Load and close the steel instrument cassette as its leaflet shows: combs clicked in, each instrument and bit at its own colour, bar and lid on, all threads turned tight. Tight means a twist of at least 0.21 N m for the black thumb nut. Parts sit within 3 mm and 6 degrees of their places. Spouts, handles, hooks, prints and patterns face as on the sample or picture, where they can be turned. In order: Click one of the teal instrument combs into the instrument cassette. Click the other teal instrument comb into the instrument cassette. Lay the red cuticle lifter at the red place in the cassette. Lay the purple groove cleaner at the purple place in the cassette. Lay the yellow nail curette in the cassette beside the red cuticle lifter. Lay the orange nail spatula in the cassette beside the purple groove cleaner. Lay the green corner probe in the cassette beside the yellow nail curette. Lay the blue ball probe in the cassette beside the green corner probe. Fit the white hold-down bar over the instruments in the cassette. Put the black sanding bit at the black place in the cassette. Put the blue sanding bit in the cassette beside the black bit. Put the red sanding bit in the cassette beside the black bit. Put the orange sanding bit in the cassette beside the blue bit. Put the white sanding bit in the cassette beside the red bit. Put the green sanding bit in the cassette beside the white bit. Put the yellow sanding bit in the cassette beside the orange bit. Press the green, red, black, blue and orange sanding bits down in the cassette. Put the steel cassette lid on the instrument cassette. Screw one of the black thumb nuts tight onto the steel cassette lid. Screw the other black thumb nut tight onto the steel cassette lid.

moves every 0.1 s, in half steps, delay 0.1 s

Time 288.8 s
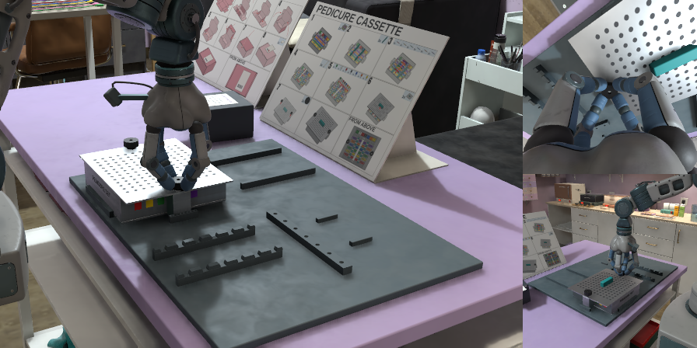C523 R471619519501600500570499572020t500480656i519500657m500519657r480500657e431524466

R500502500500506500500
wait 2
Rt500509496i485500493m500485493r516500492
Rt500499500i499500500m500499500r499500500
Rt500498500i502500500m500502500r498500500
Rt500496500i504500500m500504500r496500500
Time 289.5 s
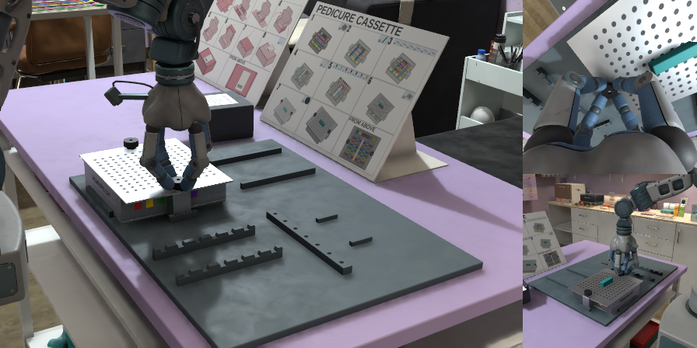C523 R471618519501600500571499570023t500478656i520500658m500520657r479500658e431524466

hold
hold
R500500500i503500500m500503500r497500500
Rt500499501m500503500
R500494500t500497501i504500500m500504500r496500500
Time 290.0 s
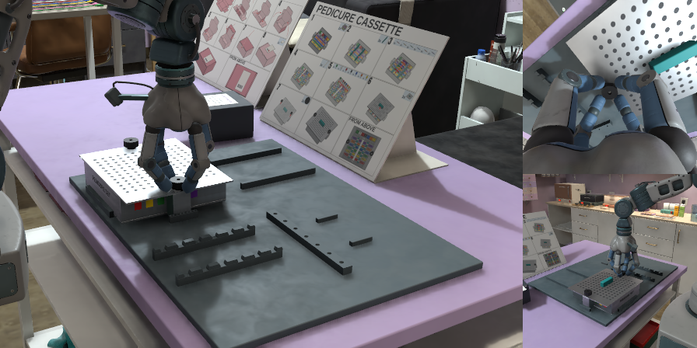C523 R471619519500600500572499569031t500475657i525500658m500525657r474500658e431524466

R500482500
R497466498m500503500
R491448495t500499500
R476438486m500501500
R455438473
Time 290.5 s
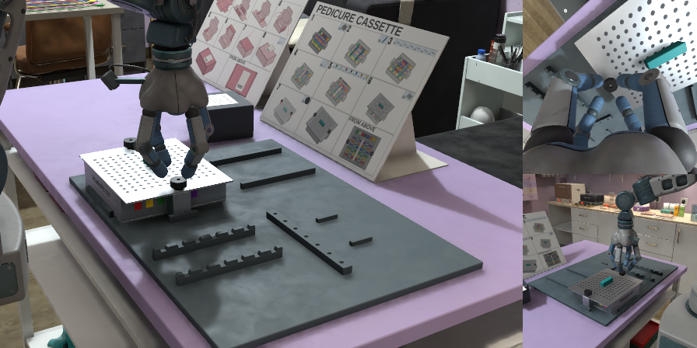C523 R469609517501600501572499569038t500472657i528500658m500529657r472500658e428521462

R445446467
R450454470
R462466477
R474476485
R483486490
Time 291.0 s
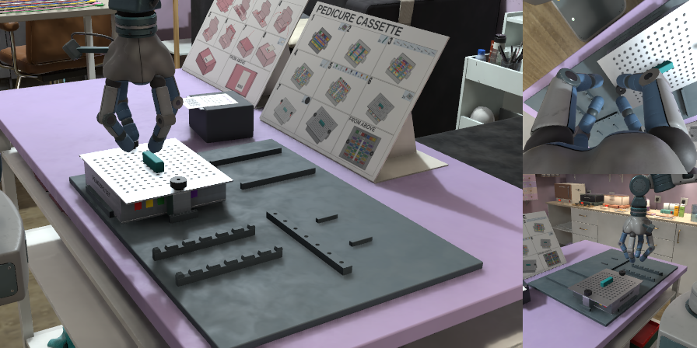C523 R458598510501600501572499569038t500472657i528500658m500529657r471500658e418518451

R491492495
R495496497
hold
hold
hold
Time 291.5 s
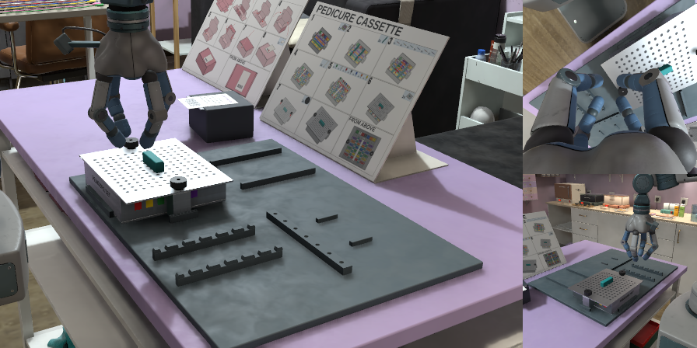C523 R456596509501600500572499569038t500472657i528500658m500529657r471500658e417517450

hold
hold
hold
hold
hold
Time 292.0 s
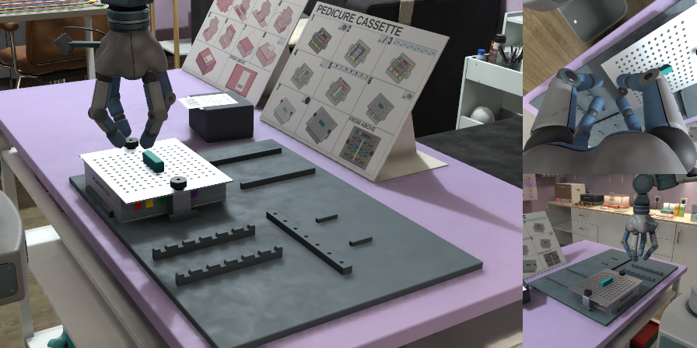C523 R456596509501600500572499569038t500472657i528500658m500529657r471500658e417517450

hold
